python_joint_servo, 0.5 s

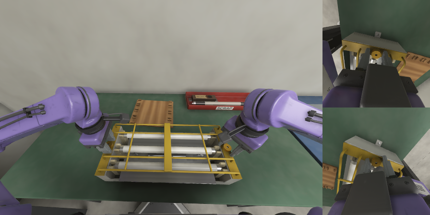R joints 130 79 79 141 -19 -126 166, 303 -242 106, 0 0 -100, -83 -55 0, 37. L joints 97 65 110 139 -19 -133 -143, 314 193 105, 0 0 -100, 100 2 0, 37. Torso joints 625. Base. Head 0 46. Camera 131 0 489, 70 0 -72, 0 -100 0
right.servo_j([2.265, 1.375, 1.374, 2.469, -0.326, -2.199, 2.889])
right.gripper.move(0.037)
left.servo_j([1.697, 1.141, 1.927, 2.418, -0.323, -2.319, -2.497])
left.gripper.move(0.037)
torso.move(0.625)
base.move(0.000, 0.000, 0.000)
head.move(-0.001, 0.799)

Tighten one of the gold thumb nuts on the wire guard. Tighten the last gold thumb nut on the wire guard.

right.servo_j([2.351, 1.332, 1.390, 2.406, -0.178, -2.285, 2.945])
left.servo_j([1.817, 1.114, 1.913, 2.359, -0.179, -2.390, -2.448])
head.move(-0.003, 0.800)
